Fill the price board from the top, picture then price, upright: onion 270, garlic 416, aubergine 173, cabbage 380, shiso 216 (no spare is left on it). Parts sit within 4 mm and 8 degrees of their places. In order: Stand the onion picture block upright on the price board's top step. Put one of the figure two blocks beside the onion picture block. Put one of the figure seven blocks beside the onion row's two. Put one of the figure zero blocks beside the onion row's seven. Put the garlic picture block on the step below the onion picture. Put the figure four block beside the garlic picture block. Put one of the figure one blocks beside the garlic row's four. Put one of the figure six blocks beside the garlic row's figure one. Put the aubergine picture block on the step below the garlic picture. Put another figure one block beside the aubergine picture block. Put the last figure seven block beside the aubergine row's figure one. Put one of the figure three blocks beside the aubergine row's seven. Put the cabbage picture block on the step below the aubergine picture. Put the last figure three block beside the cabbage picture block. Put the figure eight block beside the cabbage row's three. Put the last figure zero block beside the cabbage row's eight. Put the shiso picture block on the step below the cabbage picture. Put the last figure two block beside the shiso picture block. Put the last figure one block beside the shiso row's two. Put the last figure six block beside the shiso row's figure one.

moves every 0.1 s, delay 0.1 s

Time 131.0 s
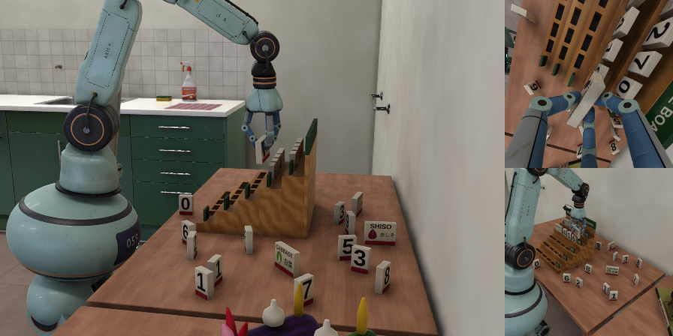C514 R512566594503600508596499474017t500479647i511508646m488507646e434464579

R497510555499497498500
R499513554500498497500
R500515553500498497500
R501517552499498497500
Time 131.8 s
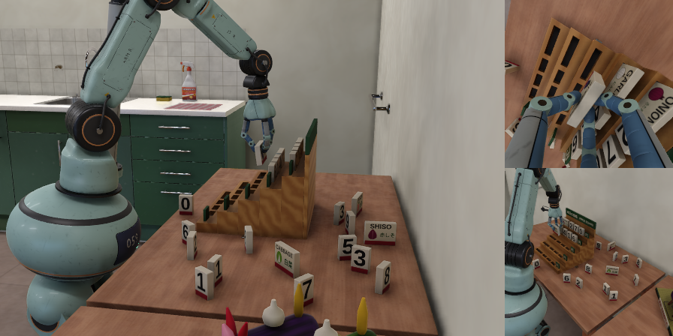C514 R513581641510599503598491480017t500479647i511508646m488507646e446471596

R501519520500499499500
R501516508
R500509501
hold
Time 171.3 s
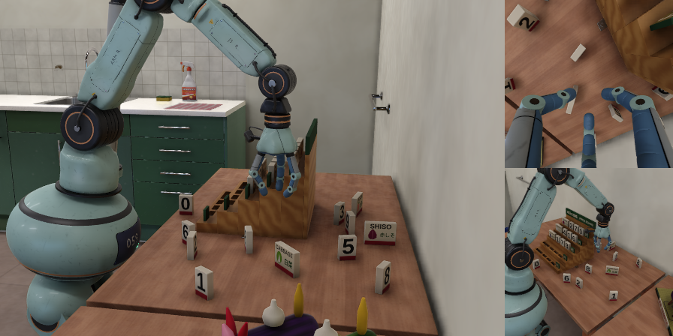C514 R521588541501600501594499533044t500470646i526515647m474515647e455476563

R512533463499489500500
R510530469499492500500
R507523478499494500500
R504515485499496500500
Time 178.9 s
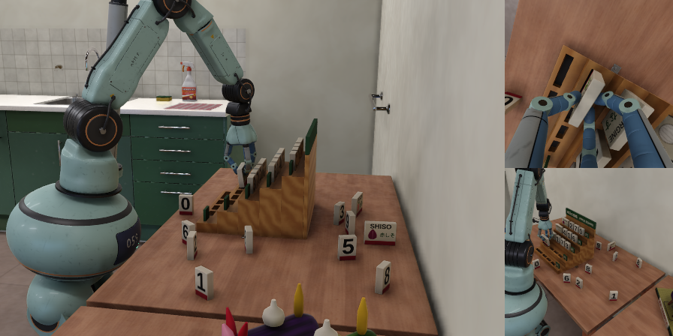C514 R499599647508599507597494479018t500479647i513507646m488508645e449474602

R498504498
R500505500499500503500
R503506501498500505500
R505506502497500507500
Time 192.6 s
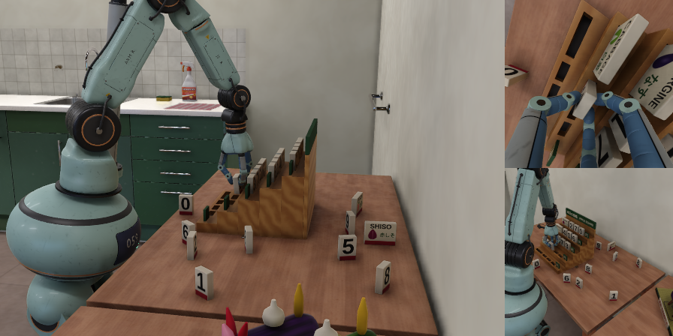C514 R496602628503600504598498480017t500478646i512507645m488507645e450473596

hold
hold
hold
Rt500500501i501500501m500500501
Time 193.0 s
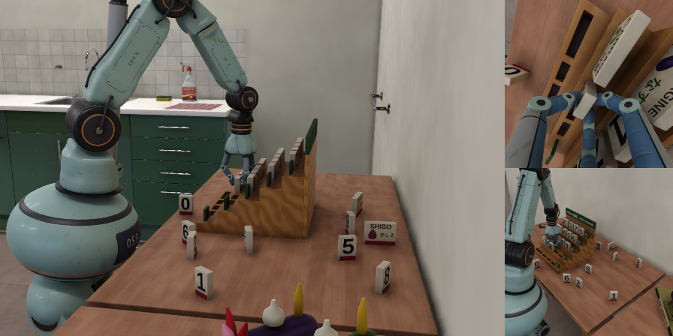C514 R497603629499600502598501480017t500478646i512507645m488507645e451474596

Rt500500499i499500500m501500500
Rt500498500i502501500m498501500
Rt500496499i504502499m497502499
Rt500490500i513507500m488506500
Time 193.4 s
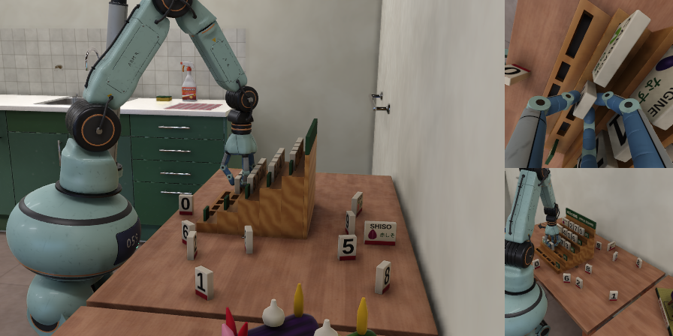C514 R497603629499600502598501480020t500476646i513508646m487508645e451474596

Rm488506501
Rt500497500i510505501
Rt500501501
Ri502501501m498501501
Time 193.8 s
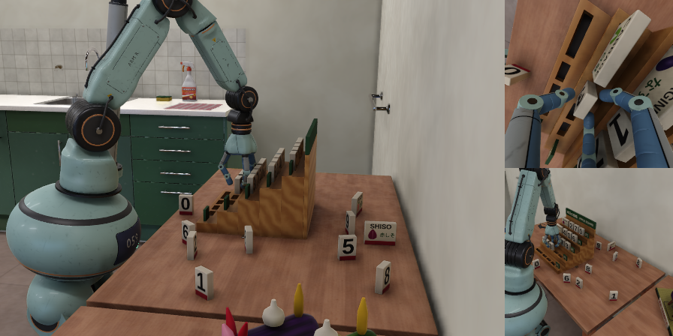C514 R497603629499600502598501480043t500468646i525514646m475514646e451474596

hold
R499500501
R499499501
R500494500
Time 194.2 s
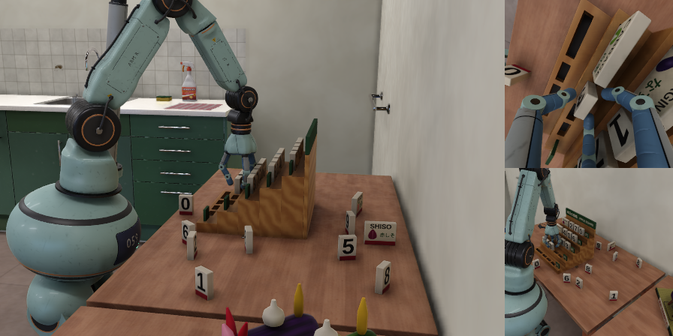C514 R497603629499600502598501480044t500470647i526515647m474515647e451474596

R500487500
R499480497
R497474491499499500500
R496472479499498500500
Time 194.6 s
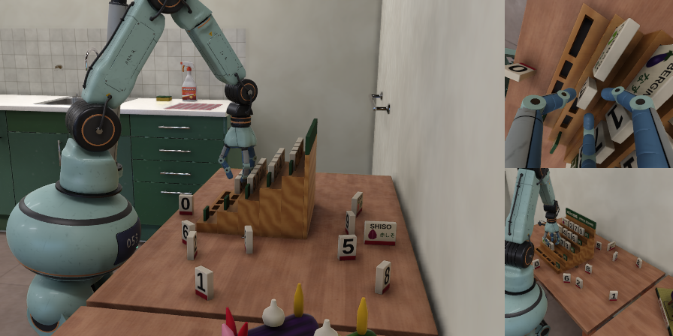C514 R496595627500600502598501480044t500470647i526515647m474515647e445470593

R497473465500496500500
R500476455500495500500
R504481450499494500500
R508488449499494500500
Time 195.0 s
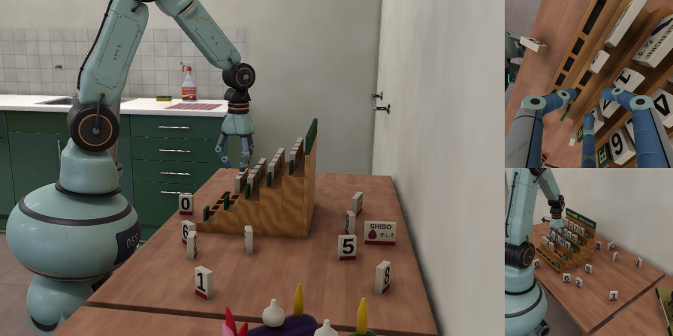C514 R496584609500600502599500488044t500470647i526515647m474515647e435465583

R509494447499494500500
R509499447499494500500
R508503448499494499500
R508508447499495499500
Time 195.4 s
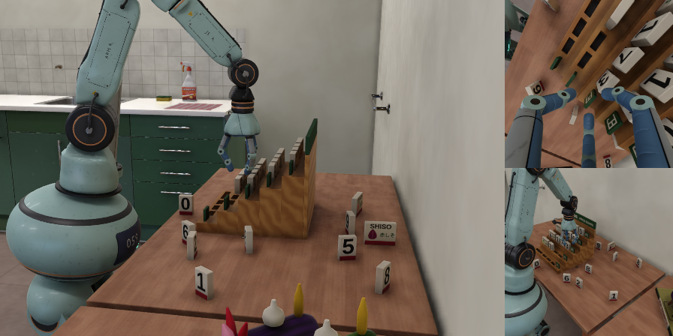C514 R499583587500600502600500497044t500470647i526515647m474515647e434464578

R507513448499495500500
R507519451499495500500
R507526453498495500500
R507531459498495500500
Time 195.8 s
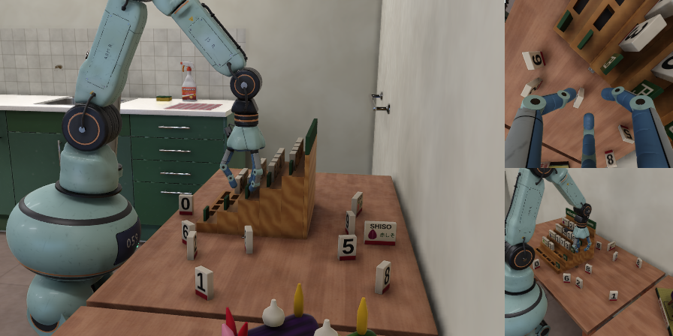C514 R502591565500600502600500504044t500470647i526515647m474515647e441467573

R507533467499496500500
R506528476499497500500
R504521484498498500500
R503512491
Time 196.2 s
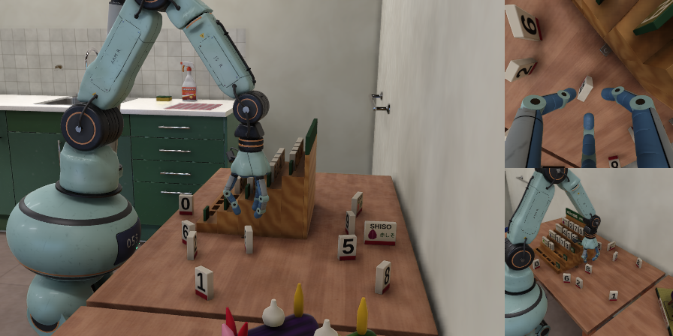C514 R504603554499600500600501509044t500470647i526515647m474515647e451473568

R501505496
hold
R500500500500499500500
R500500501
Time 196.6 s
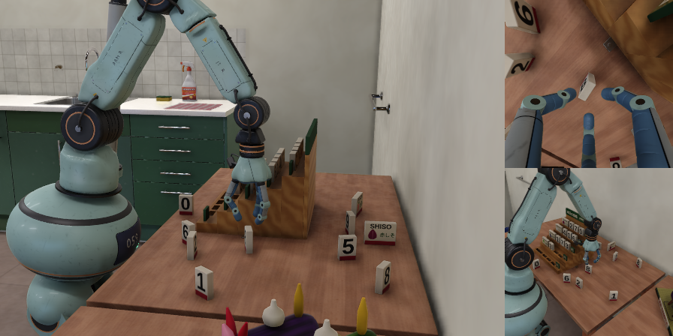C514 R504604553500600500600500510044t500470647i526515647m474515647e452473567

hold
hold
hold
R500507500
R501515500
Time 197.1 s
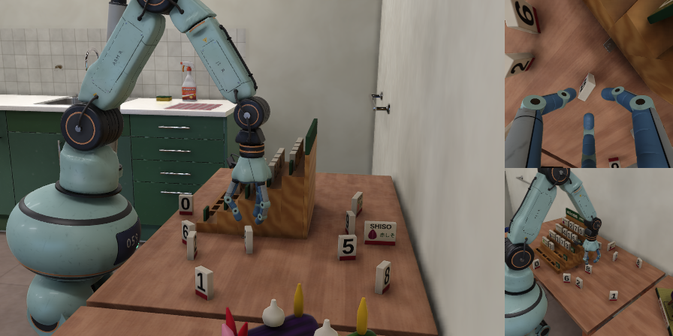C514 R504605553500600500599500510044t500470647i526515647m474515647e453474567

R501521500
R501521499
R500518500
R500513500
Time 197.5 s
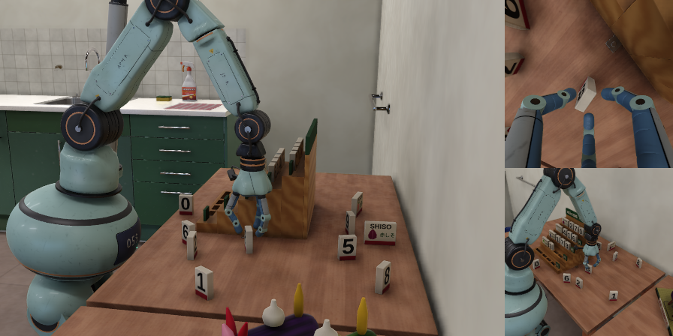C514 R505613553499600500599501510044t500470647i526515647m474515647e459478565

R500507500
hold
hold
R500500500t500509500i492495500m509495500
Ri492495501m508495501
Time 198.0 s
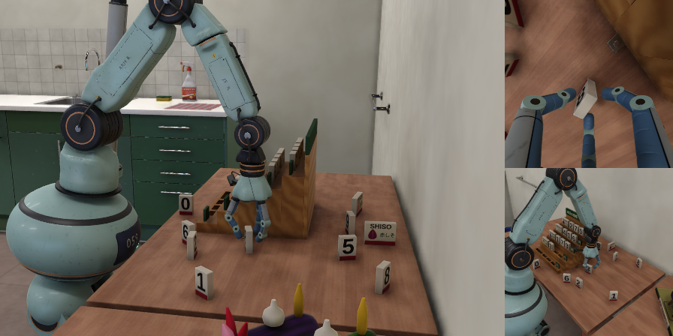C514 R505615553500600500599500510036t500474647i523513647m477513647e460479565

Ri492495501m508495501
Ri492496500m508496500
Ri494497499m506497499
hold
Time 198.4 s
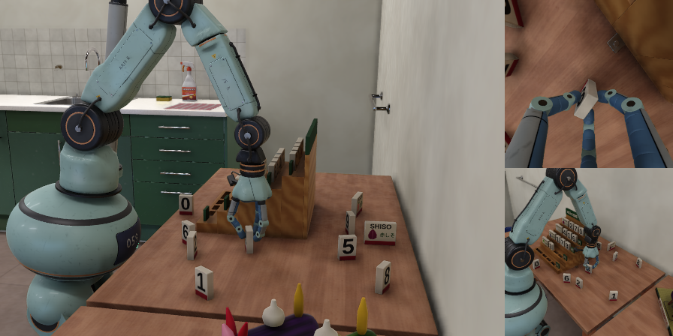C514 R505615553500600500599500510023t500478647i516509648m484509648e460479565

Rt500502499i496498499m505497498
Rt500503498i495497498m506496497
Rt500504497i494496497m507495496
Rt500505498m507494496
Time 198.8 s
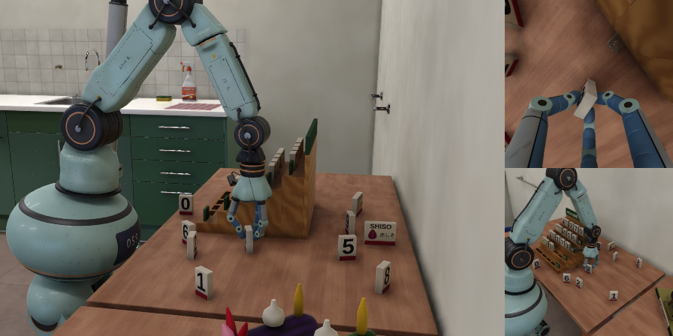C514 R505615553500600500599500510019t500478646i513508647m487508647e460479565

Rt500506498
Ri497497498m505494497
R500499500
R500492500
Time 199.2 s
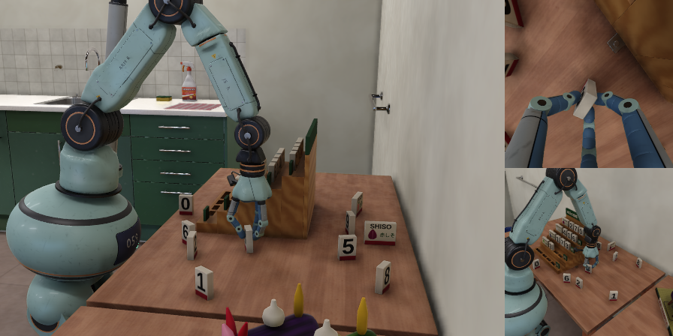C514 R505615553500600500599500510018t500478646i512507646m487507646e460479565

R499484501
R497474505501501499500
R495465510
R491459518502502498500
